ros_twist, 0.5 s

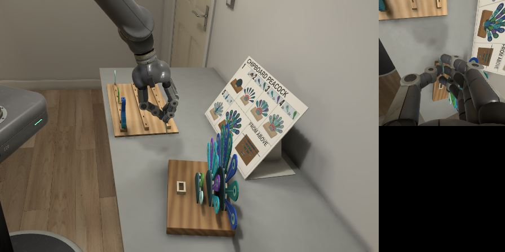R 457 301 179, 32 10 -94, 90 29 33, 0, tips 0 -10 175, 30 5 176, 0 11 178, -30 3 176. Base. Camera 672 -567 694, -12 84 -53, 97 21 11

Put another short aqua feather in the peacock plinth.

twist: {linear: {x: 0.160, y: -0.181, z: 0.009}, angular: {x: 0.03, y: -0.07, z: -0.09}}
gripper: {position: 0.000}
thumb: {thumb_x: 0.000, thumb_y: 0.000, thumb_z: 0.000}
index: {index_x: 0.000, index_y: 0.000, index_z: 0.000}
middle: {middle_x: 0.000, middle_y: 0.000, middle_z: 0.000}
ring: {ring_x: 0.000, ring_y: 0.000, ring_z: 0.000}
cmd_vel: {linear: {x: 0.000, y: 0.000}, angular: {z: 0.000}}
